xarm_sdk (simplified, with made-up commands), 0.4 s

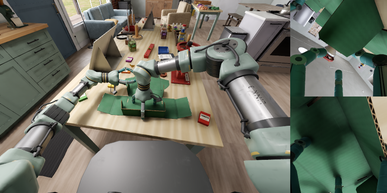R 481 7 798, -6 0 -100, -43 90 3, 129, tips 0 -72 146, 62 35 146, -65 37 146. L 656 80 876, 23 -96 -18, 27 24 -93, 59, tips 0 38 147, 33 -18 147, -33 -19 146. Base. Head 0 47. Camera 102 1 1297, 68 0 -73, 0 -100 0
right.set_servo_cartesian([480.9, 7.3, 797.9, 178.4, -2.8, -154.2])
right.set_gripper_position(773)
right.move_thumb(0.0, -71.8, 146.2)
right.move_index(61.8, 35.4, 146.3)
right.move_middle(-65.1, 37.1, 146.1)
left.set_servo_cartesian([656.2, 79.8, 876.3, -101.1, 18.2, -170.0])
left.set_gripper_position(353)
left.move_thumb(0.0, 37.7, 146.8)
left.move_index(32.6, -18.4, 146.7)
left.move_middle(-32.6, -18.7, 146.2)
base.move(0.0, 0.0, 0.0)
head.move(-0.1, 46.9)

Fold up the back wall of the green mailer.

right.set_servo_cartesian([480.4, 5.6, 786.4, 177.1, -4.5, -154.0])
right.set_gripper_position(646)
right.move_thumb(0.0, -62.2, 148.2)
right.move_index(49.6, 28.3, 148.4)
right.move_middle(-51.6, 29.7, 149.0)
left.set_servo_cartesian([637.7, 81.0, 860.0, -100.9, 19.1, -170.8])
left.set_gripper_position(354)
left.move_thumb(0.0, 37.4, 146.1)
left.move_index(32.8, -18.4, 146.6)
left.move_middle(-32.9, -18.8, 146.3)
base.move(0.0, -0.1, 0.0)
